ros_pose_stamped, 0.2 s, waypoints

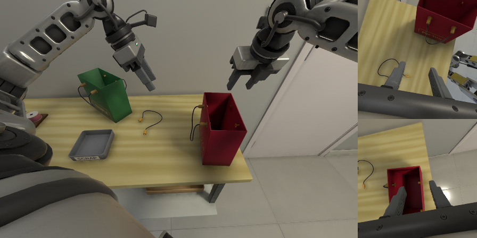R 525 97 257, 32 25 -91, 62 -79 0, 50. L 392 333 260, 26 -33 -91, -79 -62 0, 50. Base. Head 33 44. Camera 109 45 474, 61 40 -69, 55 -84 0
right_pose: {position: {x: 0.5254, y: 0.0969, z: 0.2574}, orientation: {x: -0.924, y: -0.319, z: -0.198, w: 0.068}}
right_gripper: {position: 0.0496}
left_pose: {position: {x: 0.3919, y: 0.3327, z: 0.2601}, orientation: {x: 0.879, y: -0.428, z: 0.191, w: 0.093}}
left_gripper: {position: 0.0504}
base: {forward: 0.0000, left: 0.0000, turn_left: 0.000}
head: {pan: 0.579, tilt: 0.760}

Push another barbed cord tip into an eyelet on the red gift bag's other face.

right_pose: {position: {x: 0.5249, y: 0.0961, z: 0.2581}, orientation: {x: -0.923, y: -0.322, z: -0.198, w: 0.072}}
left_pose: {position: {x: 0.3923, y: 0.3318, z: 0.2600}, orientation: {x: 0.878, y: -0.427, z: 0.195, w: 0.093}}
base: {forward: 0.0000, left: 0.0000, turn_left: 0.104}
head: {pan: 0.578, tilt: 0.758}
